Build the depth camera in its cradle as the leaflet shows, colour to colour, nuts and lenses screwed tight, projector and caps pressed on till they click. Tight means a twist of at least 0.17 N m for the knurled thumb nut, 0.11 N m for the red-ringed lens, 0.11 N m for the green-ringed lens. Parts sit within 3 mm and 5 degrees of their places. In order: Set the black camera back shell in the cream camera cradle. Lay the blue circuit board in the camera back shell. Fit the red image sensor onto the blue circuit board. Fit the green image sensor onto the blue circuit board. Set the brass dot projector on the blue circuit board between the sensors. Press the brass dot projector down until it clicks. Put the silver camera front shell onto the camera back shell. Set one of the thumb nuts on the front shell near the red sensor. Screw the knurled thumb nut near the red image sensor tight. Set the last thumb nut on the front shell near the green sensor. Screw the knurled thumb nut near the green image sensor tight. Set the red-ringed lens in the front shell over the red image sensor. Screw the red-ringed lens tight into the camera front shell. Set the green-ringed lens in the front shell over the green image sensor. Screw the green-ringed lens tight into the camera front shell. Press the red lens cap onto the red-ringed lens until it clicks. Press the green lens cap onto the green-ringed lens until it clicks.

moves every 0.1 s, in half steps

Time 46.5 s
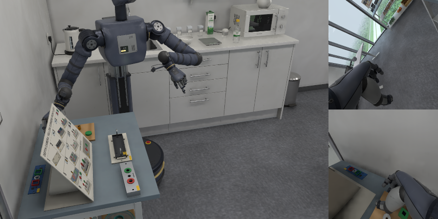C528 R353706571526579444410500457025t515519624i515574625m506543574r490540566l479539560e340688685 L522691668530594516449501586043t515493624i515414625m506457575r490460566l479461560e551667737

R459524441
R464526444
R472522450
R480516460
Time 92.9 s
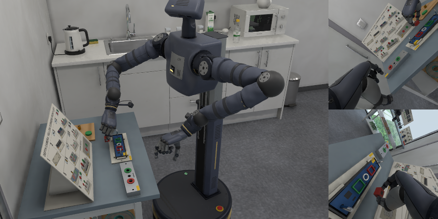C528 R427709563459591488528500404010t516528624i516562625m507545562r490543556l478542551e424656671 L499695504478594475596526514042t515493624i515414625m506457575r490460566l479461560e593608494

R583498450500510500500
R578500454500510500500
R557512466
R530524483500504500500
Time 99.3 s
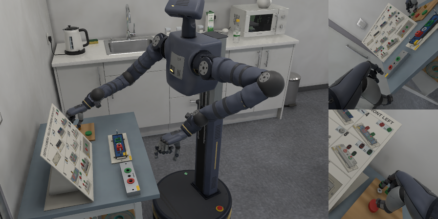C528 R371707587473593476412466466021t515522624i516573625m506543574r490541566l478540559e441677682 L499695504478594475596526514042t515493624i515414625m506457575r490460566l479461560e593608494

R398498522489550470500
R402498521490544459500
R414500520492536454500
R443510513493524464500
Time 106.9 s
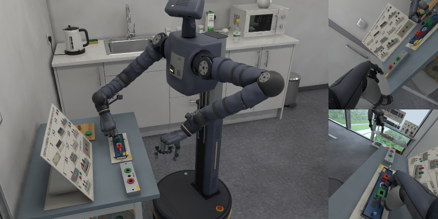C528 R436714572525597507524500403010t515529624i515562625m506545562r490542556l478542551e436674668 L499695504478594475596526514042t515493624i515414625m506457575r490460566l479461560e593608494

R500510500
R500508500
hold
R501504502
hold
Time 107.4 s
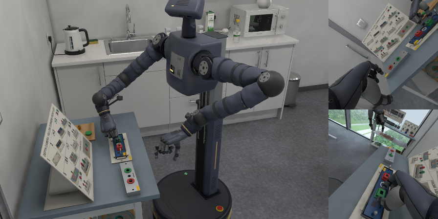C528 R436715572525597506524500403010t515529624i515563625m506545562r490542556l478542551e436674668 L499695504478594475596526514042t515493624i515414625m506457575r490460566l479461560e593608494

hold
Rt502514496i502487496
R500502500t501505499i501495499
Rt500499500i500501500
Rt500498500i500502500
Rt500497500i500503500
Rt500496500i500504500
Rt500495500i500507500m500499505r500499502l500499501
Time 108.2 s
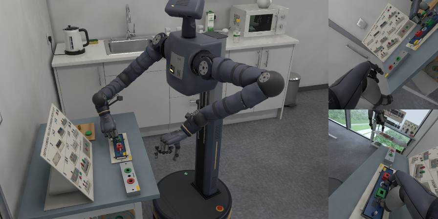C528 R436715572525597507524501403015t515525624i515566626m506545562r490542556l478542551e436674668 L499695504478594475596526514042t515493624i515414625m506457575r490460566l479461560e593608494

Rt500497500i500505500m500499506r500498506l501497503
Rt500499500m500500506r500500505l501498505
Rm500500506r500500503l500499503
Rm500500506r500500502l500500502
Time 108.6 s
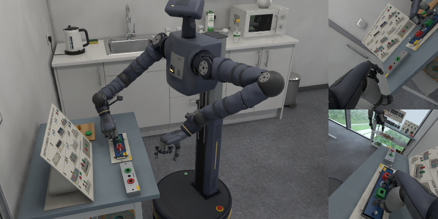C528 R436715572525597507524500403020t515523624i515571625m506544569r490541562l478539556e436674668 L499695504478594475596526514042t515493624i515414625m506457575r490460566l479461560e593608494

Rm500499504r500500502l500500502
R500496500m500500502r500500502
R500476500i499500500m500500501r500500502l501500502
R500456500r500500502l501500502
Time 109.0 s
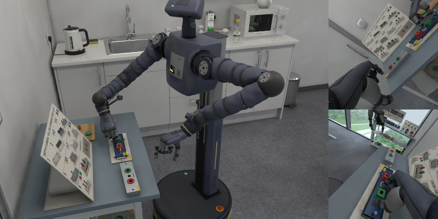C528 R436713572525597507524501403020t515523624i515571626m507543574r490541564l478539558e435674668 L499695504478594475596526514042t515493624i515414625m506457575r490460566l479461560e593608494

R500448500
R501454502r500499501
R501472502500500500500
R500490500
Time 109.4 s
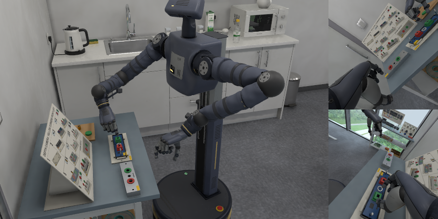C528 R436704572525597506523500403020t515523624i515571626m507543574r490540566l479539559e433671668 L499695504478594475596526514042t515493624i515414625m506457575r490460566l479461560e593608494

hold
hold
Rt500499500i501502500m500500501
Rt500492502i501510502m499500510
Rt500480502i504522502m498514535
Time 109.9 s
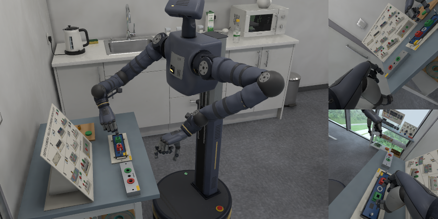C528 R436704572525597507523500403027t515518625i515578627m506543580r490540566l479539559e433671668 L499695504478594475596526514042t515493624i515414625m506457575r490460566l479461560e593608494

Rt500472500i504525500m498542547
Rt500474497i504522497m499555539
Ri506514497m502544516
Rt500492498m502527502
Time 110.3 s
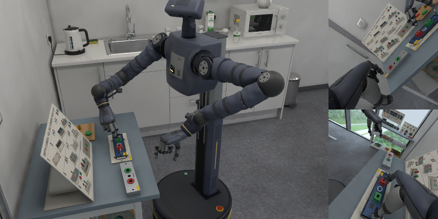C528 R436704572525597507523500403096t515490624i522604625m506597626r490540566l479539559e433671668 L499695504478594475596526514042t515493624i515414625m506457575r490460566l479461560e593608494

hold
hold
R488498510489508514500t500511501i500490501m500491500
R473500523480516529500i500484501m500488500
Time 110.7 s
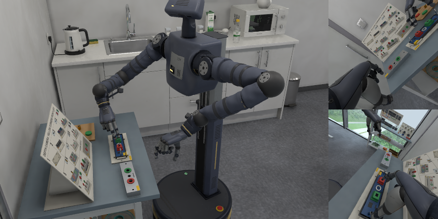C528 R434704573518598501520497402091t515494624i524599625m506600625r490540566l479539559e434671670 L499695504478594476596526514042t515493624i515414625m506457575r490460566l479461560e593608494

R460500535472524540500t500515501i500486501m500488500
R452500542470528545500t500512500i500488500m500488500
R437502548471534542500t500513500i500488500m500488500
R426504552475538535500t500513500i500489500m500488500
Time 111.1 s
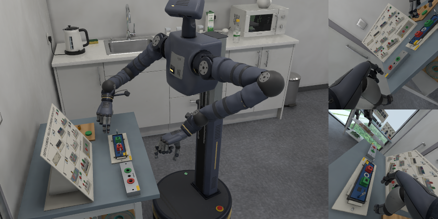C528 R421704582486597480501480402059t515510624i524582625m506584625r490540566l479539559e440673690 L499695504478594476596526514042t515493624i515414626m506457575r490460566l479461560e593608494

R417506552482540524500t500512500i500488500m500488500
R414506553488542514500t500510500i500488500m500488500
R410506554493542504500t500509500i500493500m500488500
R409506552498542494500t500508500i500494500m500495500
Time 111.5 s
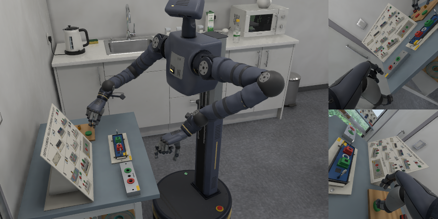C528 R402705593472594479473471408033t515522624i524570626m506570625r490540566l479539559e447673700 L499695504478594475596526514042t515493624i515414625m506457575r490460566l479461560e593608494

R407506551504542484500t500503500m500496500
R408506549510540476500t500503500
R409504546517538466500t500504499i500497499m500496499
R417504542519536459500t500502500i500500499m500499500
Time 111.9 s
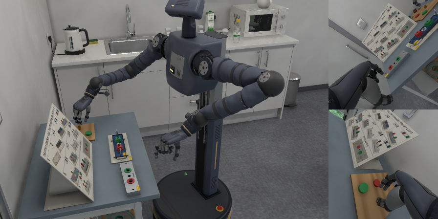C528 R383707604488599493443488419024t515527624i524566625m506566625r490540566l479539559e443672697 L499695504478594475596526514042t515493624i515414625m506457575r490460566l479461560e593608494

R444514527515524468500i500501500
R473524514509512483500
R491518505504504493500
R498504501502502499500
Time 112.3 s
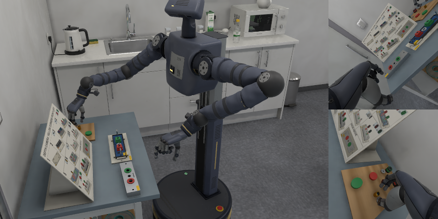C528 R377710607501600500435500424026t515527624i524568625m506567625r490540566l479539559e438670691 L499695504478594475596526514042t515493624i515414625m506457575r490460566l479461560e593608494

R500500500i500499500
hold
R500504500
R501516502
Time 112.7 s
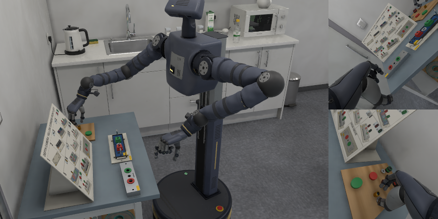C528 R377711607500600500435500424025t515527624i524567625m506567625r490540566l479539559e438670690 L499695504478594475596526514042t515493624i515414625m506457575r490460566l479461560e593608494

R502528501
R502530499
R500526500
R500516500
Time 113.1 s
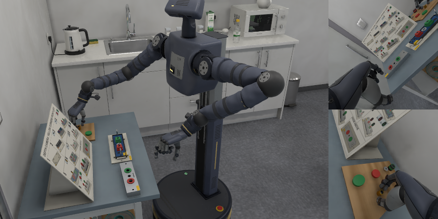C528 R377717607500600500435500424025t515527624i524567625m506567625r490540566l479539559e440672690 L499695504478594475596526514042t515493624i515414625m506457575r490460566l479461560e593608494

hold
hold
hold
Rt500505500i500495500m500495500
hold
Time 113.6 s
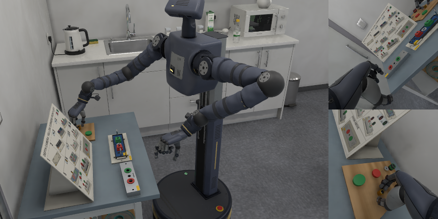C528 R378717607500600500435500424021t515529625i524565625m506565625r490540566l479539559e440672690 L499695504478594475596526514042t515493624i515414625m506457575r490460566l479461560e593608494

Rt500505500i500495500m500495500
Rt500505500i500495500m500495500
Rt500504500i500495500m500495500
Rt500505500i500495500m500495500
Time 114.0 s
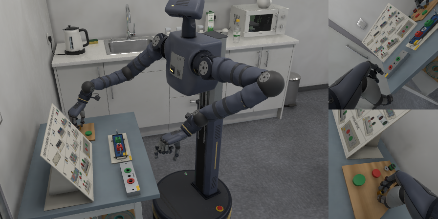C528 R378717607500600500435500424011t515533625i524559626m506559626r490540566l479539559e440672690 L499695504478594475596526514042t515493624i515414625m506457575r490460566l479461560e593608494

Rt500501500i500498500m500499500
Rt501508497i499497498m500497498
Rt501515494i498494497m500494496r500500497l500500498
Rt502520493i498491497m500491496
Rt502518494i498491497r500500497l501500497
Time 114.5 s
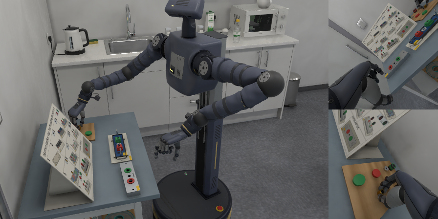C528 R377717607500600500435500424008t515536624i524559625m506558625r490540564l479539558e440672690 L499695504478594475596526514042t515493624i515414625m506457575r490460566l479461560e593608494

Rr500500497
R500500500t501516494m499491496l501501498
Rr500500497l500500498
hold
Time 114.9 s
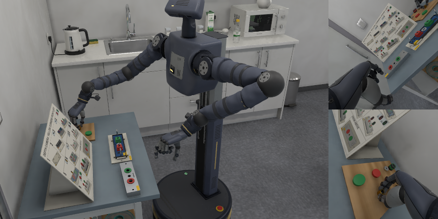C528 R377717607500600500435500424007t515536624i523558625m506558625r490540560l479539555e440672690 L499695504478594475596526514042t515493624i515414625m506457575r490460566l479461560e593608494

R502488499r500501497l500500498
R503468497499500502500
R519454488491504513500
R550452470481510529500r500501498l500501498
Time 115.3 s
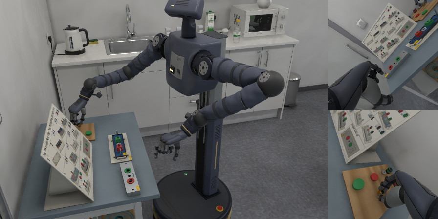C528 R380710605493600496434492425007t515536624i523558625m506558625r490541558l479540553e440672692 L498695504478594475596526514042t515493624i515414625m506457575r490460566l479461560e593608494

R575460459475512535500
R585470449475514528500
R586482445477514520500r500501499l500501499
R585494441480514510500
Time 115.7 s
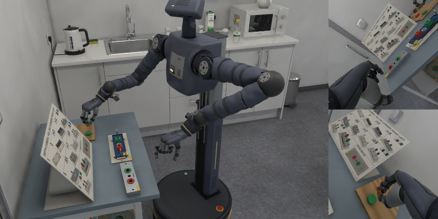C528 R397704594473594480431467436007t515536624i523558625m506558625r490542556l478541551e454682693 L499695504478594475596526514042t515493624i515414625m506457575r490460566l479461560e593608494

R583500442484514503500
R583500444488514495500
R583500444493514490500
R583500442496514487500
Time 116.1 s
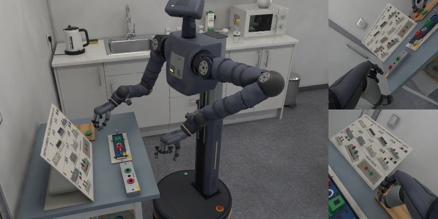C528 R415704581475594476423466447007t515536624i523558625m506558625r490542556l478541551e467694681 L499695504478594475596526514042t515493624i515414625m506457575r490460566l479461560e593608494

R580502438501514483500
R580506438510514478500e517516409
R578512439519516473500e476496407
R572520441529516470500e466486393
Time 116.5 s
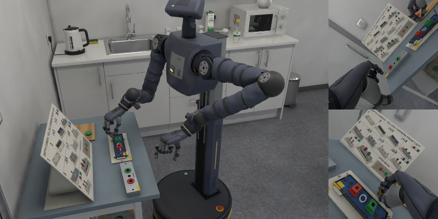C528 R433707568489599487413484454007t515536624i523558625m506558625r490542556l478541551e471697662 L499695504478594475596526514042t515493624i515414625m506457575r490460566l479461560e593608494

R555526454530512474500e488488403
R533530471520506482500e505494442
R516526489510502491500
R504514499
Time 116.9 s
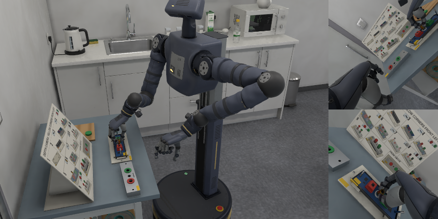C528 R439712564500600500410500457007t515536624i523558625m506558625r490542556l478541551e470696649 L499695504478594476596526514042t515493624i515414625m506457575r490460566l479461560e593608494

hold
hold
hold
R500502500
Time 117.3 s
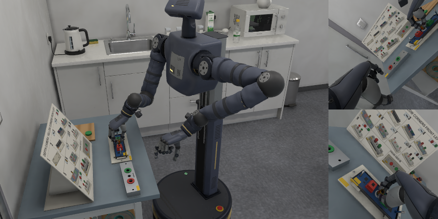C528 R439713564500600500410500457007t515536624i523558625m506558625r490542556l478541551e470696648 L499695504478594476596526514042t515493624i515414625m506457575r490460566l479461560e593608494

R498504501
R498504501
R498504501
R500504500
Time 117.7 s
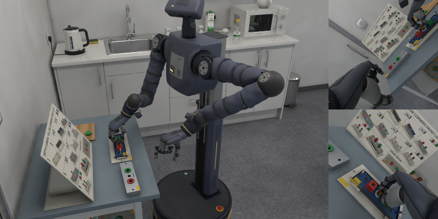C528 R439713564500600500410500457007t515536624i523558625m506558625r490542556l478541551e470696649 L499695504478594475596526514042t515493624i515414625m506457575r490460566l479461560e593608494

hold
hold
R502500499
R502500501
R501502502
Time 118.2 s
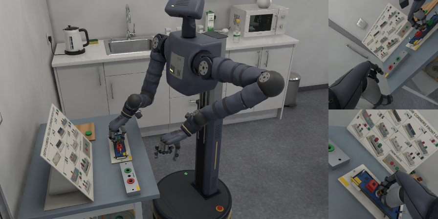C528 R439714564500600500410500457007t515536624i523558625m506558625r490542556l478541551e470696649 L499695504478594475596526514042t515493624i515414625m506457575r490460566l479461560e593608494

hold
R498502501
hold
hold
R500500500
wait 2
R500504500
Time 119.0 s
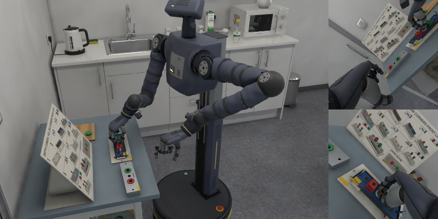C528 R439714564500600500410500457007t515536624i523558625m506558625r490542556l478541551e470696649 L499695504478594475596526514042t515493624i515414625m506457575r490460566l479461560e593608494

R500506500t500516495r499501500
hold
hold
Rt500508497i499496498m500496498
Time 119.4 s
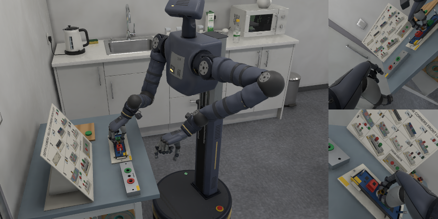C528 R439715564500600500410500457007t515536624i523558625m506558625r489543556l478541551e470696649 L499695504478594475596526514042t515493624i515414626m506457575r490460566l479461560e593608494

R500500500t501500500i500501500m500499500r501499500
Rt500499500i500502500m500502500
R500498500t500498500i500503500m500503500
Rt500497500i500504500m500504500
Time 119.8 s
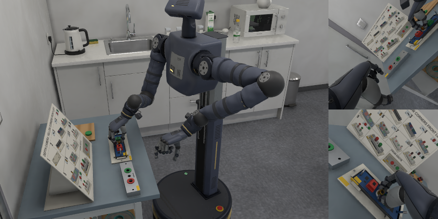C528 R439715564500600500410500457012t515533625i524561625m506560625r490542556l478541551e470696649 L499695504478594475596526514042t515493624i515414625m506457575r490460566l479461560e593608494

R500498500t500495500i500505500m500506500r500499502l500499501
R500490500r500497503l501498505
R500480500r500499506l501498505
R500476500l501498504
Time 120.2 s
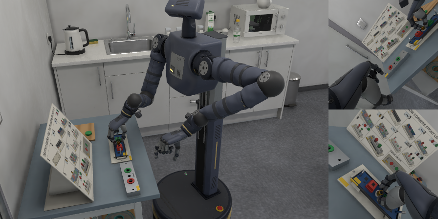C528 R439713564500600500410500457021t515529625i524565625m506565625r491540559l478540554e470696649 L499695504478594475596526514042t515493624i515414625m506457575r490460566l479461560e593608494

R500480500r500500503l500500504
R500488500r500500502
Rr499500502l500500503
hold
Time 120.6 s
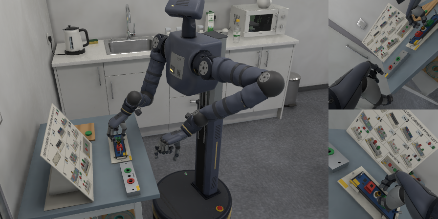C528 R439710564500600500410500457022t515529624i524565625m506566625r490540564l478539559e470695647 L499695504478594475596526514042t515493624i515414626m506457575r490460566l479461560e593608494

Rr500500502
Rr500500502
Rt515506500i501511502m500505502r500500502
Rt539523492i503539498m501528505r500499515l501499504
Rt549542476i503561485m500561496r497524547l497508529
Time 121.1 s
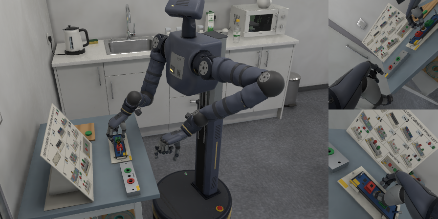C528 R439710564500600500410500457031t542541622i526591626m507583630r490538575l479538563e470695647 L499695504478594475596526514042t515493624i515414625m506457575r490460566l479461560e593608494

Rt535555461i502561472m498572481r492575548l488543544
Rt504556456i500538476m497557472r493598519l477576525
Rt488538469i500517485r495581484l484572499
Rt491516487i499504497m499507494r500530485l494538487
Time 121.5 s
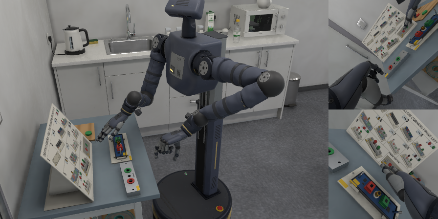C528 R439710564500600500410500457029t560602574i527641600m504651604r482638604l459613594e470695647 L499695504478594475596526514042t515493624i515414625m506457575r490460566l479461560e593608494

Rt497500501i496490510m500491508r500507495l500513490
Rt499485510i491460526m499452522r501480512l501498502
Rt490472514i491429527m500410503r504430511l506462513
Rt478460509i495422513m502408464r507406477l515427496
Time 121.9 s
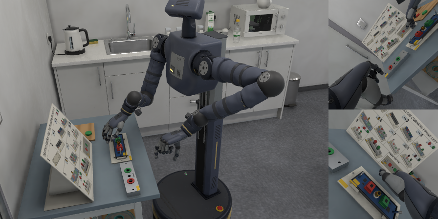C528 R439710564500600500410500457000t552584587i517589628m503578621r485591619l464594603e470695647 L499695504478594475596526514042t515493624i515414625m506457575r490460566l479461560e593608494

Rt467456499i499448501m503444454r506428452l516430467
Rt475468494r504471457l506461460
Rt486484494i500494498m501497491l504491474
Rt494494497m500499494r500499493l504500493
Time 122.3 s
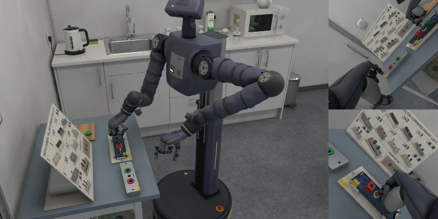C528 R439710564500600500410500457000t524547582i517551625m506543579r490540571l476538563e470695647 L499695504478594475596526514042t515493624i515414625m506457575r490460566l479461560e593608494

R501500502499500502500t497497498i500496499m500500495r500500495l501500495
R501502504491500511500i501496499m500500496
R504504505483500520500
R504502507476500526500i500499500
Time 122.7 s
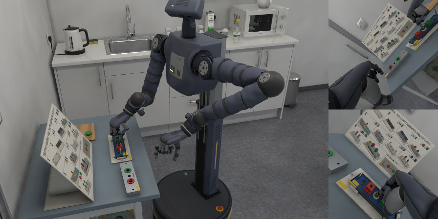C528 R439710564490599492410487458000t521544581i518547624m506543575r490540566l478538560e471697652 L499695504478594476596526514042t515493624i515414626m506457575r490460566l479461560e593608494

R506504507475500528500
R506508507480500523500
R504510505484500517500
R501512502491500511500e501500523
